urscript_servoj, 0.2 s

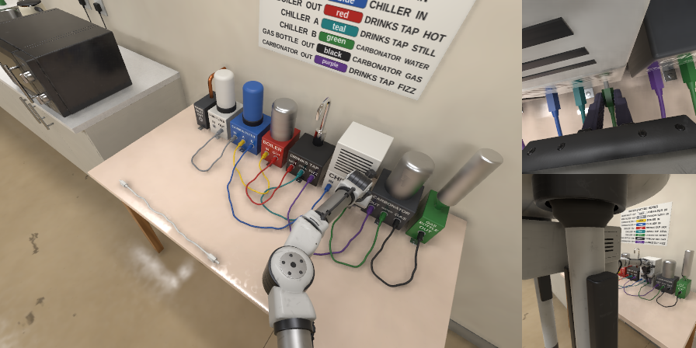R joints -44 87 98 54 -88 -56 -11, 975 193 57, 43 -1 -90, -1 -100 1, 18. Torso joints 670. Base. Camera 336 184 829, 55 35 -76, 57 -82 3
servoj([-0.7697, 1.5246, 1.7170, 0.9503, -1.5385, -0.9850, -0.2007])
rq_move(214)
set_torso([0.670])
set_base([0.000, 0.000, 0.0000])

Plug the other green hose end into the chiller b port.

servoj([-0.7411, 1.5177, 1.7074, 0.8995, -1.5432, -0.9853, -0.1755])
rq_move(255)
set_base([0.000, 0.000, -0.0001])
